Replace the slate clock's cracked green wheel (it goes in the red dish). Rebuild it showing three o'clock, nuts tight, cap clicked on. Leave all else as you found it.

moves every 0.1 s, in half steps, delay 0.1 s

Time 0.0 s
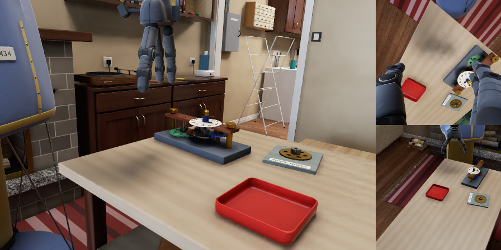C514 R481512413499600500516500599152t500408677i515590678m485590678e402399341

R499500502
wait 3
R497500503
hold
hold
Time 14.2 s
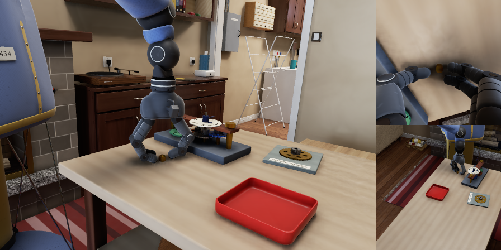C514 R484564423500600500407500463031t500471659i515526660m485523660e430425346

R499494502t500504499i500501500m500499500
R499486502t500506498i500500499m500498499
R499472504t500501500i500499500m500499500
R501460504500494500500t500501500i500497500m500499500
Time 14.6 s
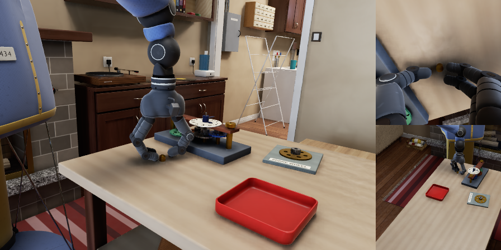C514 R485563423500600500407500463026t500475658i515524660m485522660e429426345

R509442510500480500500t500502500i500496500m500498500
R519426517500462500500t500500501i500500501m500501501
R530424528498438499500e491442537
R540430537498420499500i500502500e498438552
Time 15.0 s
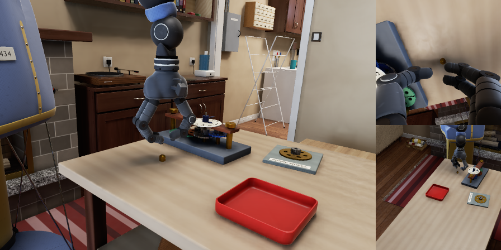C514 R487550425500600500414500449022t500476658i515521660m485521660e426419346

R545442541500412500500i500501500e507448558
R545454539500408500500m500501500e510456561
R547466540500406500500
R547472540498406499500
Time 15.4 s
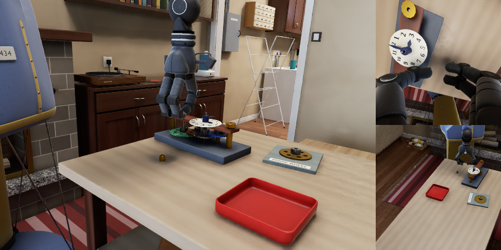C514 R497536433500600500464500407025t500475659i515523660m485522660e428407359

R545480539499408497500
R542488538501414498500
R532500528500432500500e522504533
R522508521500452500500e522518514
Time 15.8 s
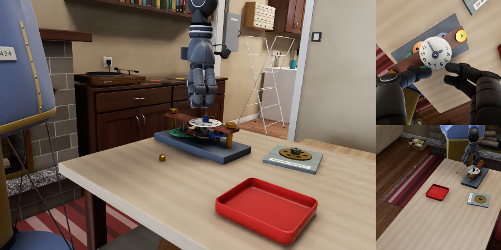C514 R507532441500600500533500405025t500475659i515523660m485523660e432402373

R511508510501476498500
R501504504
R497500503
hold
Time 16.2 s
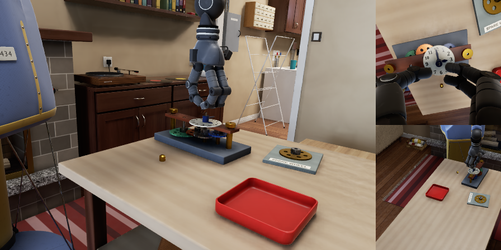C514 R511533444500600500553500415025t500475659i515523660m485523660e435404375

Rt500501500m500499500
R501504503t500503499i500498499m500498499
R503506503t500501500i500499500m500499500
R503512503t500502499i500498499m500498499
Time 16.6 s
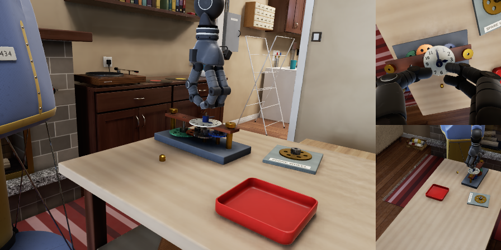C514 R511533444500600500553500415024t500476659i515523660m485522660e435404375

R501516504t500499500i500499500m500499500
R499524504500498500500t500499500
R499528502t500500501
R499524502m500501500
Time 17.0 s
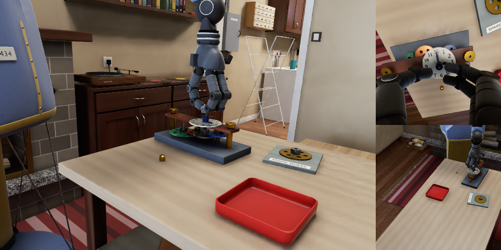C514 R512537444500600500553500415022t500477658i515521660m485521660e437406376

R497516501
R497508501
hold
hold
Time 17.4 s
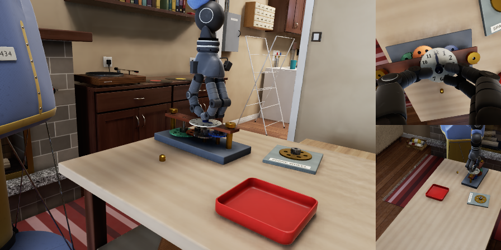C514 R512541444500600500553500415022t500477659i515521660m485522660e438408375

Rt500504499i500496500m500496500
Rt500505499m500495500
Ri500495500
Rt500503500i500496500m500495500
Rt500503500i500496500m500495500
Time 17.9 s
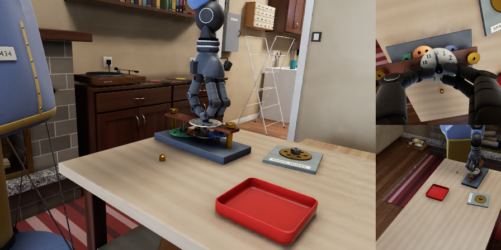C514 R512541444500600500553500415014t500482658i515517660m485518660e438408375

Rt500503500i500495500m500495500
Rt500501500i500501500m500495500
Rt500498500i500501500m500495500
Rm500495500
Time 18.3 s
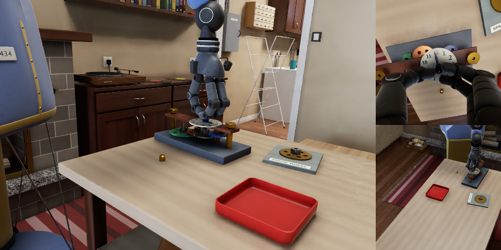C514 R512540444500600500553500415008t500483659i515515661m485513660e438408375

Rt500501500i500498500m500500499
Rt500504499i500497499m500500499
Rt500504500i500496500m500498500
Rt500501499i500499499m500500501
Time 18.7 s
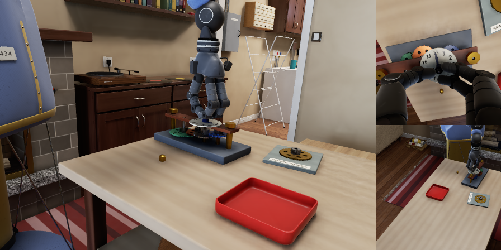C514 R512540444500600500553500415006t500483659i515515660m485509659e438408375

Rt500502499i500497498m500499500
Rt500504497i500495497m500498498
hold
Rt500504498m500498499
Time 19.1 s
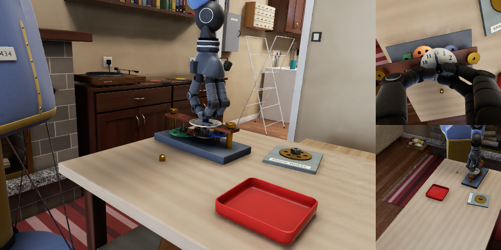C514 R512540444500600500553500415005t500484658i515516661m485508659e438408375

hold
hold
R497492501
R497482501
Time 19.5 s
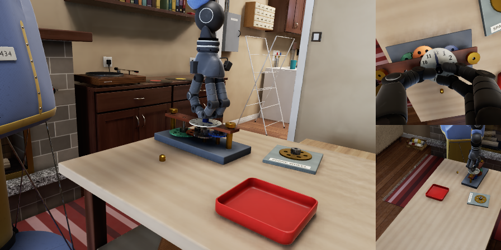C514 R512540444500600500553500415004t500484658i515516661m485506658e438408375

R497468503
R497460501
R496466492
R493480478
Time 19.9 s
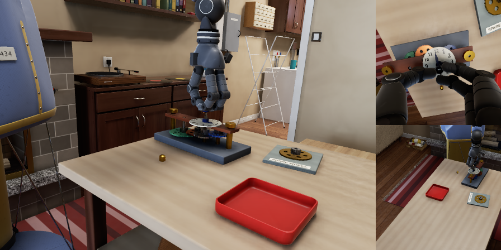C514 R511534444500600500553500415004t500484658i515516661m485506658e435405375

R487502453
R479522427
R475540415500502500500e482540419
R476550413e485550418
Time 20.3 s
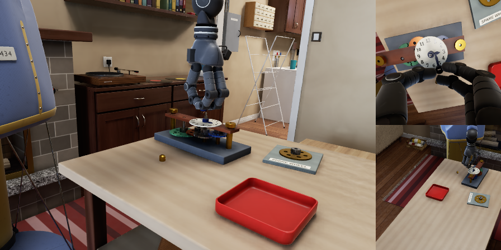C514 R509534434500600500553500415004t500484658i515516661m485506658e431405367

R478564420e487550430
R478570431e493566430
R483576445e500570441
R488578462
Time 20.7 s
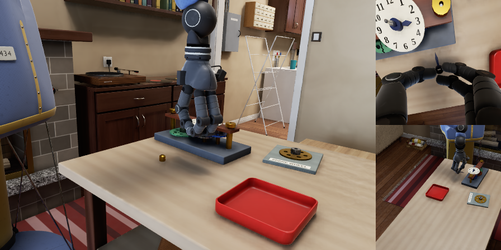C514 R504547416500600501553501415004t500484658i515516661m485506658e428418349

R493564483
R497546497
R497528501498500499500i500493497
R497518501
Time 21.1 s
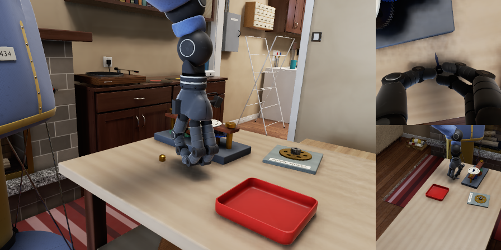C514 R502561410500600501553501415004t500484658i515516661m485506658e429427344

R499508502
R499502502
hold
hold
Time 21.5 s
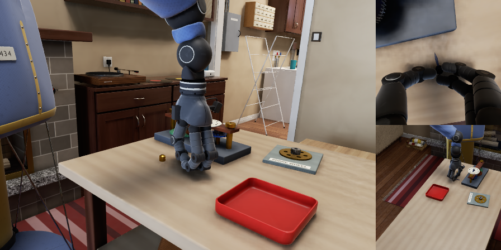C514 R502564410500600500553500415004t500484658i515516661m485506658e430428344

Rt500502499i500497498
Rt500499500i500499500
Rt500498500i500502500m500502500
Rt500497500i500503500m500503500
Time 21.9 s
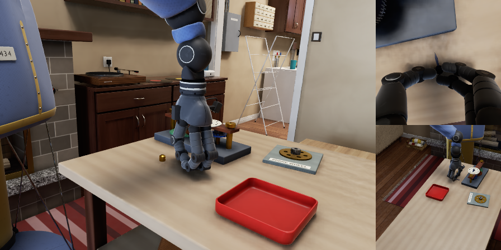C514 R502564410500600500553500415004t500484658i515516661m485506658e430428344

Rt500496500i500505500m500505500
Rt500493500i500507500m500512501
Rt500495500i500504499m500512501
Ri500501499m500509501
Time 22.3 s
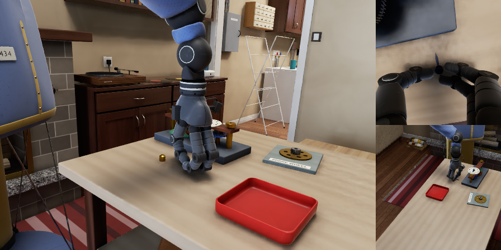C514 R502564410500600500553500415017t500478658i515522661m485514659e430429344

Rm500505501
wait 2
Rt500501500
R497496501
R497488501
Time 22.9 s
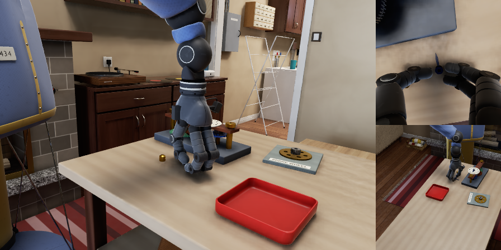C514 R502564410500600500553500415022t500477658i515522660m485521660e430429344

R499478502
R499466504
R498452506500504500500
R501440509500510500500
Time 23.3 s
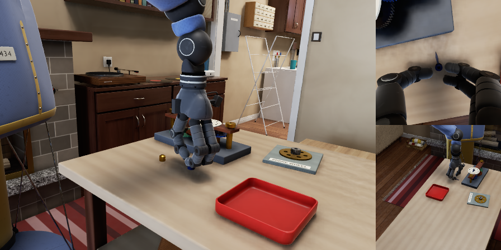C514 R502559410500600500553500415022t500477658i515522660m485521660e429426344

R504432525500526500500e492466516
R510432548500554500500e506470530
R515440565500574500500e522496529
R517456572499582502500e532512530
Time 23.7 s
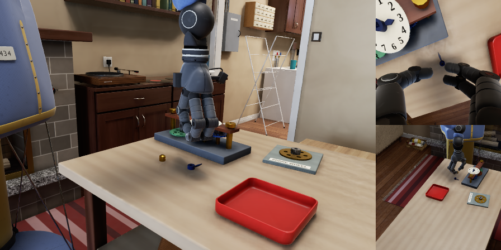C514 R504544415500600500531500405022t500477658i515522660m485521660e427419347

R517468572501586503500e535510538
R518474574500588500500
R516480574500588500500
R516486574500588500500
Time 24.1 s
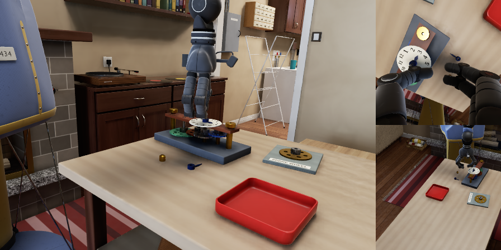C514 R508536431500600500467500406022t500477658i515522660m485521660e435421355

R516496569500582500500e535510544
R513506553501562498500e521494542
R505510534501538498500e508484531
R501506515500518500500e503490516
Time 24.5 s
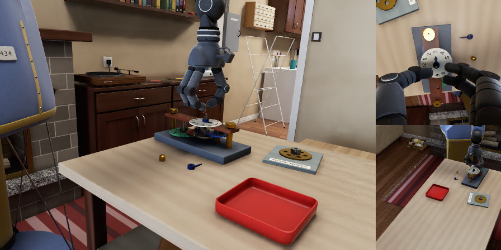C514 R512534445500600500419500441022t500477658i515522660m485521660e442423365

Re501496504
hold
hold
R498504499
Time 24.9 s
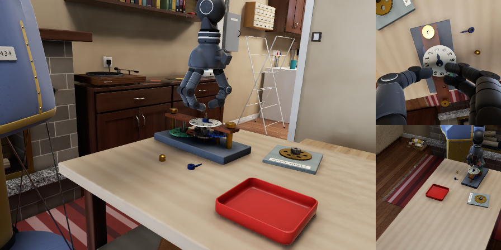C514 R512535447500600500415500447022t500477658i515522660m485521660e443421368

R499508497
R499512497
R498516499
R499524502
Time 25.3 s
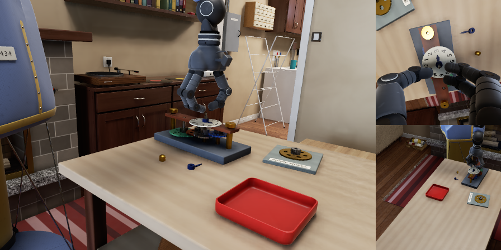C514 R512537446500600500415500447022t500477658i515522660m485521660e443422367

R499528502
R497524501
R497516501
R499508502
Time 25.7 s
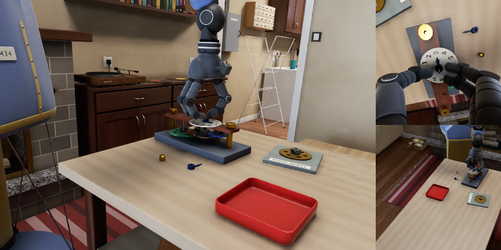C514 R512542446500600500415500447022t500477658i515522660m485521660e444425367

hold
hold
Rt500504500i500496500m500496500
Rt500505500i500495500
Ri500495500m500495500
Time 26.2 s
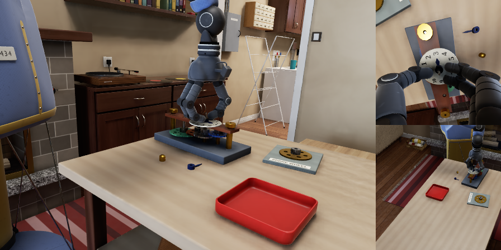C514 R512543446500600500415500447020t500478658i515521660m485521660e445426366

Rt500503500i500495500m500495500
Rt500503500i500495500m500495500
Rt500503500i500495500m500495500
Rt500501500i500500499m500495500
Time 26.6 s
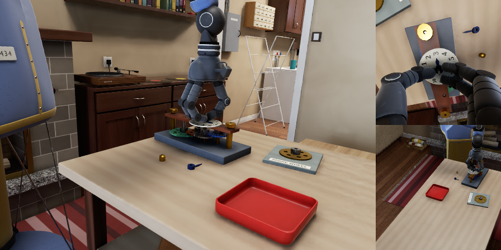C514 R512543446500600500415500447010t500483659i515516660m485515660e445426366

Rt500498500i500500499m500495500
Rm500495500
Rt500501499i500498499m500501500
Rt500504498i500496499m500500499
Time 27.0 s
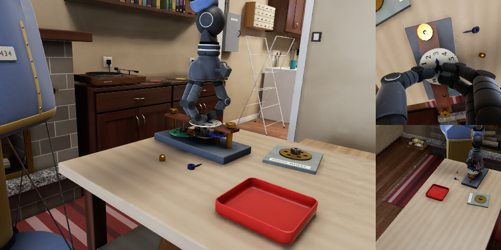C514 R512543446500600500415500447008t500482659i515516660m485509660e445426366

Rt500506498i500495498m500500499
Rt500504499i500496498
Rt500502499i500496498m500501500
hold
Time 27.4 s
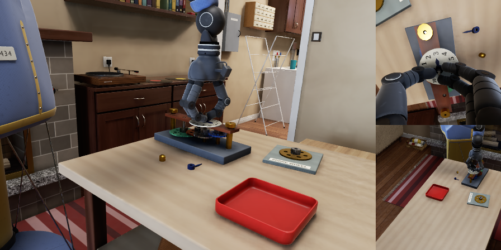C514 R512543446500600500415500447006t500484658i515516661m485509659e445426366

hold
R497500503t500502499
R497494503
R497484503
R499470502
